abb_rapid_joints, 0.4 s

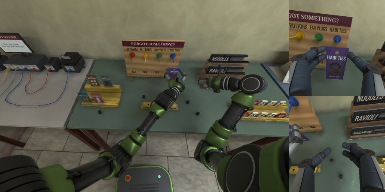R joints 34 17 129 62 -111 87, 551 -370 203, 70 -6 -71, -9 -100 0, 26, tips 0 -22 145, 12 21 146, -12 21 146. L joints -44 19 93 3 -22 87, 651 -212 201, 100 -9 1, -9 -100 0, 53, tips 0 36 146, 12 -35 147, -12 -35 147. Torso joints 506. Base. Head -3 54. Camera 107 -6 703, 59 -3 -81, -5 -100 0
T_ROB_R: MoveAbsJ [33.7,16.8,129.3,61.6,-110.9,86.8], vmax, fine, tool0;
T_ROB_R: g_MoveTo 26.2;
T_ROB_R: Set_thumb [0.0,-22.4,145.3];
T_ROB_R: Set_index [11.5,21.1,146.4];
T_ROB_R: Set_middle [-11.5,20.8,146.0];
T_ROB_L: MoveAbsJ [-44.1,19.2,92.9,2.9,-21.6,87.3], vmax, fine, tool0;
T_ROB_L: g_MoveTo 53.5;
T_ROB_L: Set_thumb [0.0,35.7,145.6];
T_ROB_L: Set_index [11.5,-34.9,146.6];
T_ROB_L: Set_middle [-11.5,-34.8,146.6];
Set_torso [506.5];
Set_base [0.0,0.0,0.0];
Set_head [-2.7,53.8];

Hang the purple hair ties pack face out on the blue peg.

T_ROB_R: MoveAbsJ [33.7,16.7,129.3,61.6,-110.9,86.9], vmax, fine, tool0;
T_ROB_R: g_MoveTo 26.6;
T_ROB_R: Set_thumb [0.0,-22.0,145.2];
T_ROB_R: Set_index [11.5,20.9,146.4];
T_ROB_R: Set_middle [-11.5,20.6,146.0];
T_ROB_L: MoveAbsJ [-43.7,20.2,91.5,4.3,-21.2,86.0], vmax, fine, tool0;
T_ROB_L: g_MoveTo 38.6;
T_ROB_L: Set_thumb [0.0,30.6,144.9];
T_ROB_L: Set_index [11.5,-30.3,146.0];
T_ROB_L: Set_middle [-11.5,-30.2,146.0];
Set_base [0.1,0.0,0.0];
